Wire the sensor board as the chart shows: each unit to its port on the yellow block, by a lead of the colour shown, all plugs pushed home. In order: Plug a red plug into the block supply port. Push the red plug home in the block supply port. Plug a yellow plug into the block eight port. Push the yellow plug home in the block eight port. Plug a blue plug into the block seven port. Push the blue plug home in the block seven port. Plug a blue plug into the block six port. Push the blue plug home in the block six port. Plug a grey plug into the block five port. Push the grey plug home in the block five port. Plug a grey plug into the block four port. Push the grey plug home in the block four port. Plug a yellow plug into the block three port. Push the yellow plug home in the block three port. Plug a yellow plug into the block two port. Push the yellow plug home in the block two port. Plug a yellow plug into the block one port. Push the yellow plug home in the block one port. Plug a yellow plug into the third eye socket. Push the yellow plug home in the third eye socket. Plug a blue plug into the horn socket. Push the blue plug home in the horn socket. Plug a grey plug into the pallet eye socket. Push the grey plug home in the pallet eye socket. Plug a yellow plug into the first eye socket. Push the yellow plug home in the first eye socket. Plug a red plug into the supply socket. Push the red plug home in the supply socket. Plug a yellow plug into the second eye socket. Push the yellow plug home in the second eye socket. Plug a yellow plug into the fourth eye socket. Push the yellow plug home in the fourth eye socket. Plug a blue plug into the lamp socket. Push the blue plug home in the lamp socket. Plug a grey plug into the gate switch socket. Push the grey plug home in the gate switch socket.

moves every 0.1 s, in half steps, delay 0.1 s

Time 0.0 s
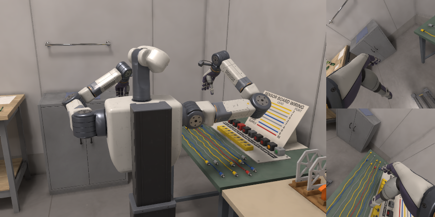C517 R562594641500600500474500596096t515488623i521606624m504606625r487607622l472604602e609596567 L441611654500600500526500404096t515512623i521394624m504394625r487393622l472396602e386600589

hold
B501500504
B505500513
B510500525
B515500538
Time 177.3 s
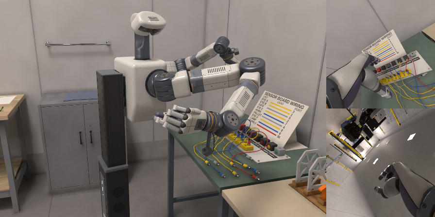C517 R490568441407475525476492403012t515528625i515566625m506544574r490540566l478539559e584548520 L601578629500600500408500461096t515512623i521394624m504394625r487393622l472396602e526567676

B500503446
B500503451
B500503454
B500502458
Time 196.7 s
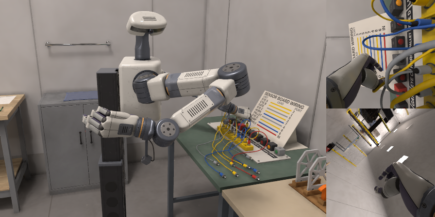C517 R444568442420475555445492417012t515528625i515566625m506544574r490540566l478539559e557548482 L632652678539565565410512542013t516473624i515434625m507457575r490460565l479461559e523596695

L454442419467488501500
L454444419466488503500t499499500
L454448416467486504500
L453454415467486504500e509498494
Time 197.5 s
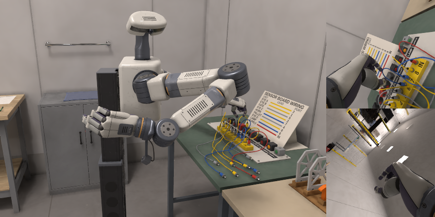C517 R444568442420475555445492417012t515528625i515566625m506544574r490540566l478539559e557548482 L611632641527590534404523517012t515472624i515434625m507457575r490460566l479461560e523594695

L447508409469488503500
L447512409469488503500
L446514408469488503500
L444516406469488503500
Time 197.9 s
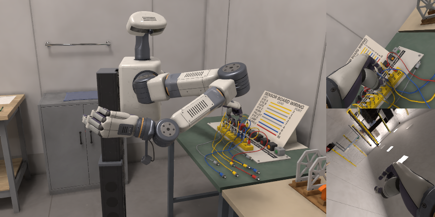C517 R444568442420475555445492417012t515528625i515566625m506544574r490540566l478539559e557548482 L598633618523597511403523500012t515472624i515434625m507457575r490460566l479461560e526604687

L447516409469488503500e507546453
L446516408466488503500e505548451
L447518409466488503500e500552446
L447524409469488503500e493556442
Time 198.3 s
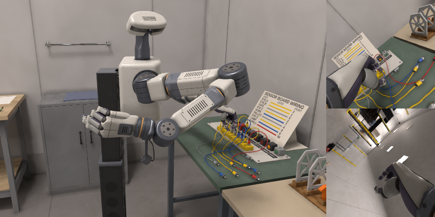C517 R444568442420475555445492417012t515528625i515566625m506544574r490540566l478539559e557548482 L587636600522597492403520488012t515472624i515434625m507457575r490460566l479461560e527612679

L448530410469488503500e486558440
L448544413467488504500e474560445
L451556419467488504500e462560450
L455568426467488501500e451558459
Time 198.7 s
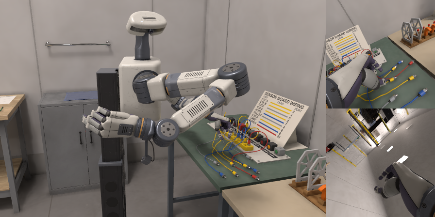C517 R444568442420475555445492417012t515528625i515566625m506544574r490540566l478539559e557548482 L576643580521593471404514475012t515472624i515434625m507457575r490460566l479461560e524624667

L458578435467488501500e444554466
L464582443470488501500e439548473
L469578452473490501500e444538477
L475566460479492501500e456528481
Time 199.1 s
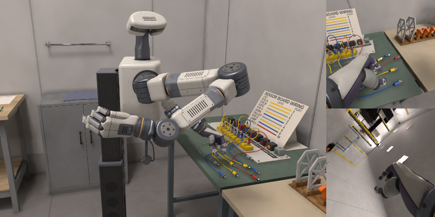C517 R444568442420475555445492417012t515528625i515566625m506544574r490540566l478539559e557548482 L567658565523585452407505464012t515472624i515434625m507457575r490460566l479461560e513636658

L480550472484496501500
L490526484
L497510494
hold
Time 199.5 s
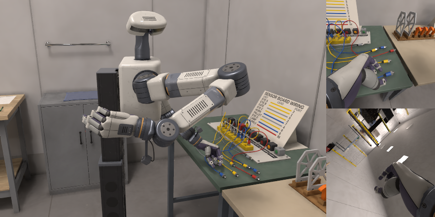C517 R444568442420475555445492417012t515528625i515566625m506544574r490540566l478539559e557548482 L563669558524579444408500460012t515472624i515434625m507457575r490460566l479461560e506640655

hold
hold
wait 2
L507508493500498500500
L517518486500496500500
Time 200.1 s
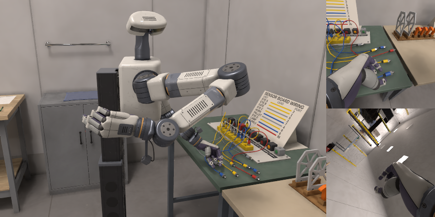C517 R444568442420475555445492417012t515528625i515566625m506544574r490540566l478539559e557548482 L564669557525579444408500460012t515472624i515434625m507457575r490460566l479461560e506640654

L521524482500496500500
L520524480
L514524486500498500500
L509522492
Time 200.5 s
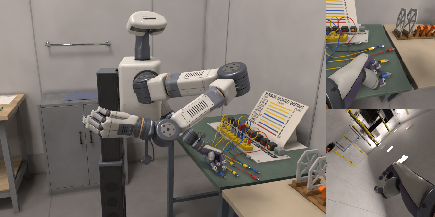C517 R444568442420475555445492417012t515528625i515566625m506544574r490540566l478539559e557548482 L568674554526579444409500458012t515472624i515434625m507457575r490460566l479461560e507641650

L503520497
L501514499e503498497
L500510500e504498501
hold
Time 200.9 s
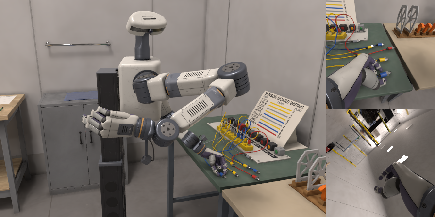C517 R444568442420475555445492417012t515528625i515566625m506544574r490540566l478539559e557548482 L568677553526579444409500458012t515472624i515434625m507457575r490460566l479461560e507642648

hold
Lt499500500
Lt499495500i500505500
hold
L501502501t499495500i500505500
Lt499495500i501506500
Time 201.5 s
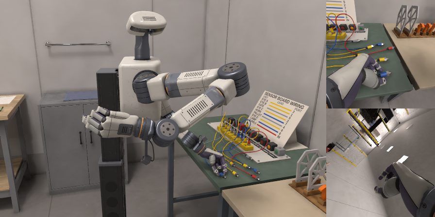C517 R444568442420475555445492417012t515528625i515566625m506544574r490540566l478539559e557548482 L568677553526579444409500458007t516469625i515437626m507457575r490460566l479461560e507641649

Lt499495500i501506500
Lt499498499i500502499
L500504500t500492497i501508497m500500498r500500499l500500499
Lt500485494i502514494m500500497r500500497l500500497
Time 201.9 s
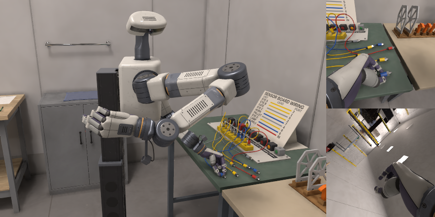C517 R444568442420475555445492417012t515528625i515566625m506544574r490540566l478539559e557548482 L568677553526579444409500458004t516467625i516440626m507457575r490460566l479461560e507641649

Lt501481493i503517493m500500497l501500497
Lm500500497r500500497
Lm500500497r500500497l501499498
L501500501t500483494m500500497l500500498
L506486503m500500497r500500497l500500498
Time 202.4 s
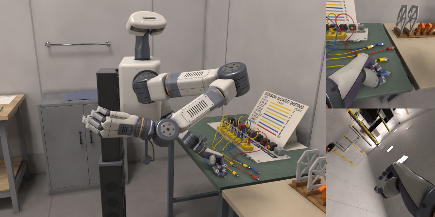C517 R444568442420475555445492417012t515528625i515566625m506544574r490540566l478539559e557548482 L569677553526579444409500458002t516466624i516442625m507456570r490460562l479460556e507641649

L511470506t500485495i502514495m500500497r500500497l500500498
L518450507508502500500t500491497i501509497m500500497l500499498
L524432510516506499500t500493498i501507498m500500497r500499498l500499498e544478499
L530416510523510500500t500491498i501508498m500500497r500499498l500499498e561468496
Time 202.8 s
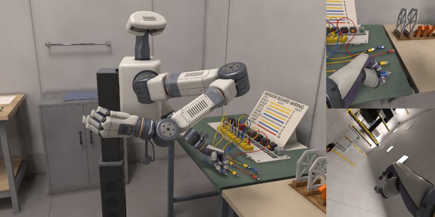C517 R444568442420475555445492417012t515528625i515566625m506544574r490540566l478539559e557548482 L571672555526580446409501458003t516466624i516441625m507456567r490460559l479460553e509640649

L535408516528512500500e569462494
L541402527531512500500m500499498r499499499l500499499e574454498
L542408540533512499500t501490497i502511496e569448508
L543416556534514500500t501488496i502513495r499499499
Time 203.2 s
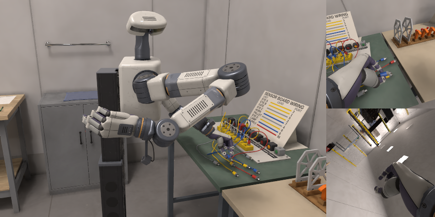C517 R444568442420475555445492417012t515528625i515566625m506544574r490540566l478539559e557548482 L578653559522589460406509466003t515466624i516441626m507456564r490459557l478459551e523633648

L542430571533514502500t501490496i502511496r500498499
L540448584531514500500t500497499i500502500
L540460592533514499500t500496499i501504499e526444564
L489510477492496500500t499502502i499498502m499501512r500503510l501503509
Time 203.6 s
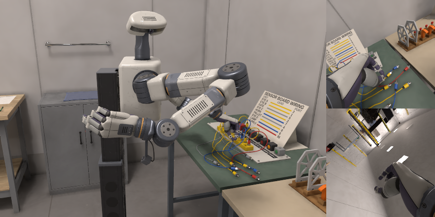C517 R444568442420475555445492417012t515528625i515566625m506544574r490540566l478539559e557548482 L587638574520596480403515479000t516460622i517448623m507455563r490457556l478458551e534621656

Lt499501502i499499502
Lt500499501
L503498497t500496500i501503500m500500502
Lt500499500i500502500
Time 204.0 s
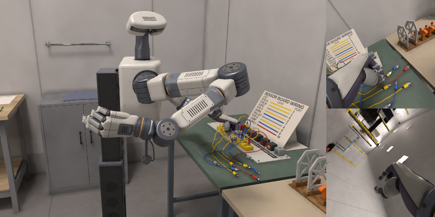C517 R444568441420475555445493417012t515528625i515566625m506544574r490540566l478539559e557548482 L585639571520595478404515477000t515461624i516446626m506456574r490460565l479461560e533623654

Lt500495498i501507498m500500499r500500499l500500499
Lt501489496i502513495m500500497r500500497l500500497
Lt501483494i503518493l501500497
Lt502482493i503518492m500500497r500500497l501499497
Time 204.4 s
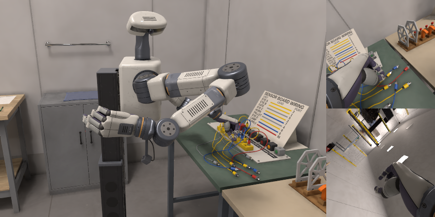C517 R444568442420475555445492417012t515528625i515566625m506544574r490540566l478539559e557548482 L585639571520595477404515477000t515460624i517449625m506456573r490460565l479461559e533623654

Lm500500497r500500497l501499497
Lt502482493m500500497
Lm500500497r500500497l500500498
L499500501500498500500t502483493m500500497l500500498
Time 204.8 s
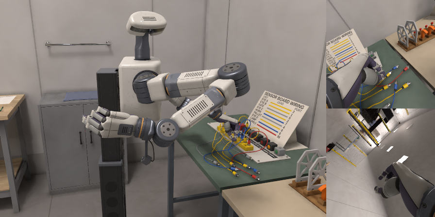C517 R444568442420475555445492417012t515528625i515566625m506544574r490540566l478539559e557548482 L585639571520595477404515477000t515458624i519450625m506456569r490460561l479460555e533623654

L492508497494488497500t502489496i501512495m501500500r500500499l500500499
L482518493487474496500t501502499i499499499m500500504r500500502l500500503
L479530493484468496500t500512501i497486501m500500506r500499505l500501504
L482538493484466496500t500513501i497485501m499500506
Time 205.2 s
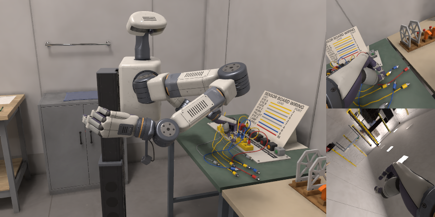C517 R444568442420475555445492417012t515528625i515566625m506544574r490540566l478539559e557548482 L584641570524594475407515467000t515459624i520449626m507456568r490460560l479460554e530626652

L484544496486464494500i497489500r500500504l500500502
L484544496485464493500i498496499m500500502r500500502l500500502e466530474
L487546496485466493500r500500502
L489544497483466494500
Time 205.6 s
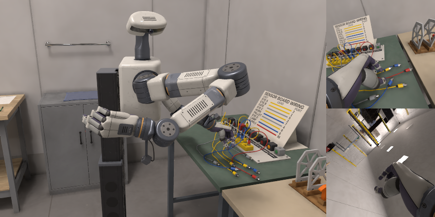C517 R444568442420475555445492417012t515528625i515566625m506544574r490540566l478539559e557548482 L581650569534590472419513443010t515471625i516436625m506456574r490460565l478461558e523633646

L489544497484466496500
L490544496486466494500
L492544497485466493500
L492544497483466494500e472518469
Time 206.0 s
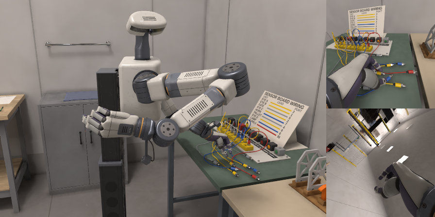C517 R444568442420475555445492417012t515528625i515566625m506544574r490540566l478539559e557548482 L579659568545585472436508423011t515472625i515435625m506456575r490460566l478461559e515639639

L493544499484466496500
L494538497487470496500
L496524499492480497500
hold
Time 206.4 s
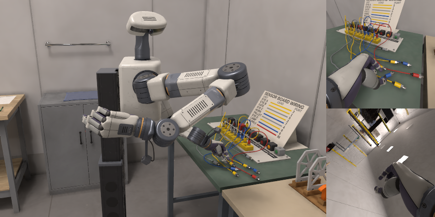C517 R444568442420475555445492417012t515528625i515566625m506544574r490540566l478539559e557548482 L578668568556579475459500409011t515472625i515435625m506456575r490460566l478461559e508643631

L500502500
hold
hold
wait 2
L513508499
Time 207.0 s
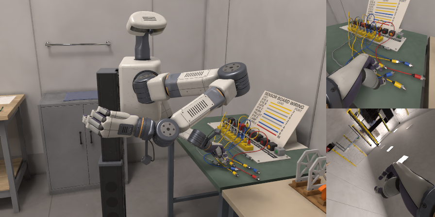C517 R444568442420475555445492417012t515528625i515566625m506544574r490540566l478539559e557548482 L578669568556579475460500408011t515472625i515435625m506456575r490460566l478461559e508643631

L527516499500502500500
L534522500
L534522500
L525522500
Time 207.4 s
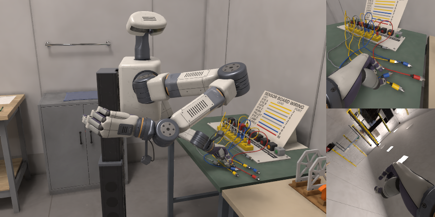C517 R444568442420475555445492417012t515528625i515566625m506544574r490540566l478539559e557548482 L583673568556579475459500409011t515472625i515435625m506456575r490460566l478461559e510642630

L516522499e508496500
L506520500e506496503
L503516500
L500510500500502500500
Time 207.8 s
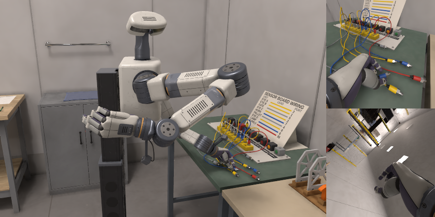C517 R444568442420475555445492417012t515528625i515566625m506544574r490540566l478539559e557548482 L586676568556579475459500409011t515472625i515435625m506456575r490460566l478461559e511642630

hold
hold
Lt498501499
Lt498494499i500504500
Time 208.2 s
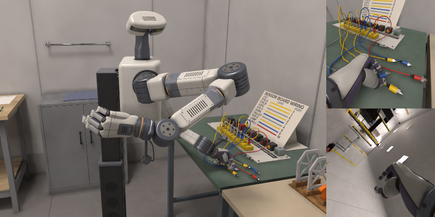C517 R444568442420475555445492417012t515528625i515566625m506544574r490540566l478539559e557548482 L586677568556579474459500409010t516471625i515435625m506456575r490460566l478461559e511642630

hold
Lt499496500i500504500
Lt499497500i500504500
Lt499501500i500501500
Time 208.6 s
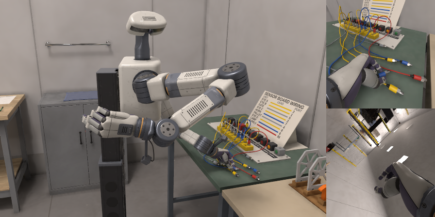C517 R444568442420475555445492417012t515528625i515566625m506544574r490540566l478539559e557548482 L586677568556579474459500409005t516467624i515438625m506456575r490460566l478461559e511642630

Lt500495498i501506498m500500499r500500499
Lt501488496i502512496m500500497r500500497l501499498
Lt501483494i503516494
Lm500500497r500500497l501499497
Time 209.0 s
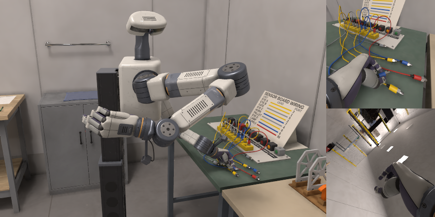C517 R444568442420475555445492417012t515528625i515566625m506544574r490540566l478539559e557548482 L586677568556579474459500409003t516467624i516440625m506456573r490460565l478461559e511642630

Lm500500497r500500497
Lm500500497r500500497l500500498
Lm500500497r500500497l500500498
L501500501
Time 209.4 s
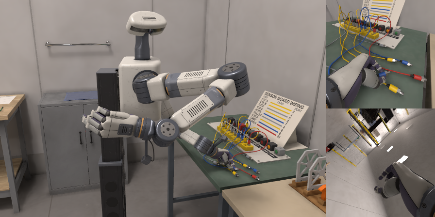C517 R444568442420475555445492417012t515528625i515566625m506544574r490540566l478539559e557548482 L586678567556579474459500409002t516466623i516441625m506456569r490460561l479460555e511642630

L503486503m500500497r500499497l500499498
L507470504t500487496i501513495m500500497l500499498
L510448504508504503500t501492498i501507498m500500497r500499498l500499498
L513432507517510506500t501494499i501505499m500500497r499499498l500499498
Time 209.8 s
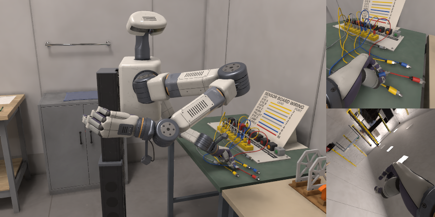C517 R444568442420475555445492417012t515528625i515566625m506544574r490540566l478539559e557548482 L587672568555580475458501409003t515466624i516441625m506456565r490459557l478459552e513641630

L517420509523516509500m500499498e547476510
L518414513527520510500i500506498r499499499e555468513
L520412520530522510500t501492498i501509497r500499500e554464517
L521414530530522510500t501493498i501508497e554462523
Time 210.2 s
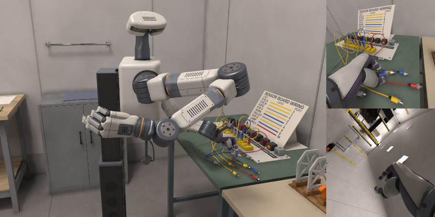C517 R444568442420475555445492417012t515528625i515566625m506544574r490540566l478539559e557548482 L590656571548586483447512416003t515466624i516440625m507455563r490458556l478458551e520637632

L524424541530522510500e549460533
L525432554530520510500i501507498e545460543
L526442564530520510500e538460553
L526454572530522510500e531460563
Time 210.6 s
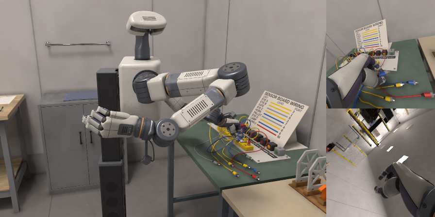C517 R444568442420475555445492417012t515528625i515566625m506544574r490540566l478539559e557548482 L594641581539592496433525430004t516466624i516440625m507455563r490457556l478458551e531628639

L526466578530522510500e521460569
L525472579530520510500e514462571
L525476582530520510500e509462572
L525478582530522510500e504460575
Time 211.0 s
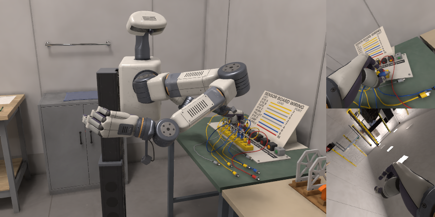C517 R444568442420475555445492417012t515528625i515566625m506544574r490540566l478539559e557548482 L600634598533594511421533448003t516466624i516440625m507455563r490457556l478458551e535620653

L525478582528522512500e498458572
L523478584528520512500e494456571
L525480582530520510500
L526482581530522510500
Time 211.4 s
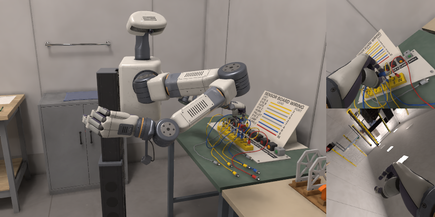C517 R444568442420475555445492417012t515528625i515566625m506544574r490540566l478539559e557548482 L605629617528592526412535468004t516466624i516440625m507455563r490457556l478458551e535611669

L530484582530522510500
L533488582530522510500
L539494580530520510500t501491497i501509497e485458548
L543498578530520510500t501492498i501508498e487460541
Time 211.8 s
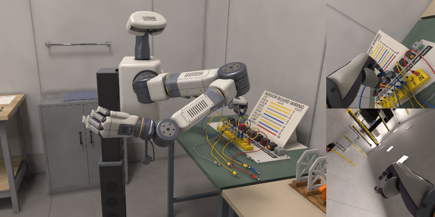C517 R444568442420475555445492417012t515528625i515566625m506544574r490540566l478539559e557548482 L612626635526587542406533491003t516466624i516440625m507455563r490457556l478458551e532603681

L547502574530522510500t501490497i501510497e488466534
L552508570530522510500t501488496i502512496e491472525
L556512568530520510500t501487496i502514495m500500499
L559516566528520509500t502485495i503515494
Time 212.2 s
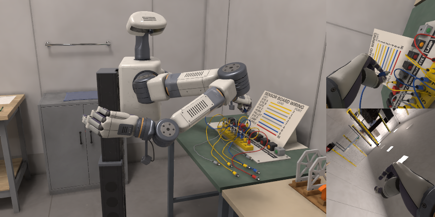C517 R444568442420475555445492417012t515528625i515566625m506544574r490540566l478539559e557548482 L622626651527578557404525512003t516465624i516440625m507455563r490457556l478458551e530595689

L559524563527522510500t502483494i503517494
L559530560527522510500
L555542556530522510500r500499499
L549552547528522509500
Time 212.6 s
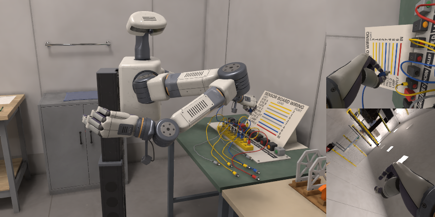C517 R444568442420475555445492417012t515528625i515566625m506544574r490540566l478539559e557548482 L635632665531567567406512531002t516465624i516441625m507455562r490457556l478458551e531592690

L535556533524518507500
L521554519520514506500e510508485
L511544506513510504500
L504530501
